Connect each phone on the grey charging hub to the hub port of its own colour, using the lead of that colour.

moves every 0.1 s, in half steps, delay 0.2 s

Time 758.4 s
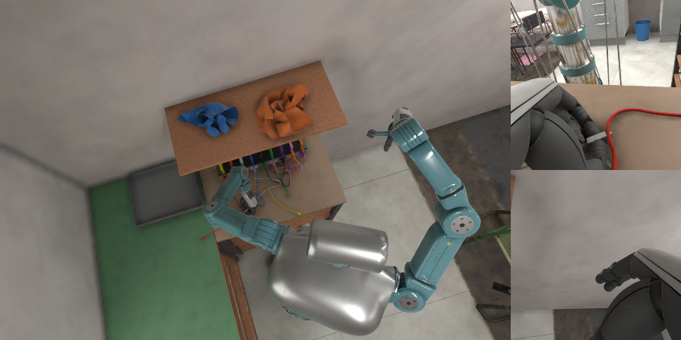C571 R587751362500600500538500592096t515488623i521606624m504606625e618741292 L452916335470587460420501560000t518463605i519444607m506456572e431838316

Lm500500497
L500500500m500500497
L501498502
L501496502m500500497
L505494504t500496498i501505498m500500497
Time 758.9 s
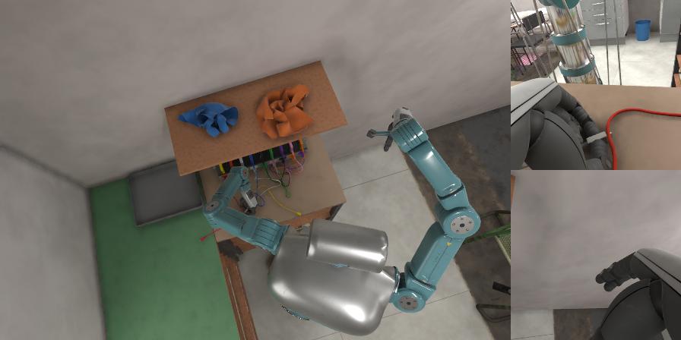C571 R587751362500600500538500592096t515488623i521606624m504606625e618741292 L452916335470587460420501560000t518463606i519444607m506456567e430838316

L509490511t500498499i500503499
L512488518m500499498
L516486523500498500500m500499499
L513478520502488499500t501497499i501504498m500499500
L504464514505472497500
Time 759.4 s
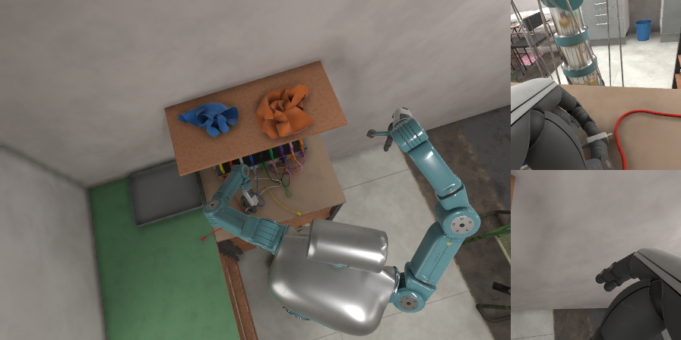C571 R587751362500600500538500592096t515488623i521606624m504606625e618741292 L454914337471587460420501560000t518463606i519444608m507456563e431838318

L494452506509456496500
L487444502511444495500t500496498
L487442499513440494500t500495497i501505497e433408458
L490448499512446497500t500494497i501506497e446420452
L493454500511452498500t501493497i501507496m500500499e464454435
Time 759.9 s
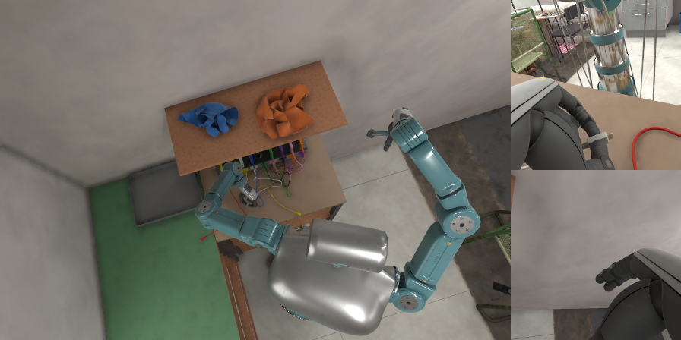C571 R587751362500600500538500592096t515488623i521606624m504606625e618741292 L455904340485590458406500535000t518463606i519444608m507455563e423829313

L490460499508448497500t501492496e478492414
L484462501504440499500i501508495e487506405
L480470506500434500500e501524408
L482480509494432499500e511532416
L485486510493432497500e520540422
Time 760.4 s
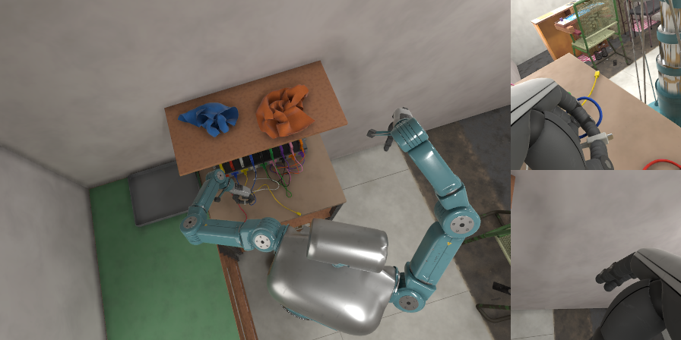C571 R587751362500600500538500592096t515488623i521606624m504606625e618741292 L453892340506593464401501485000t518463606i519444608m507455563e414819295

L487488509492432496500e523536427
L486488507494432494500e530538427
L486488507494432494500t501493497i502507496e535536431
L487488509496434493500t501496498i501505497
L488488508496434493500i501504498e539526436
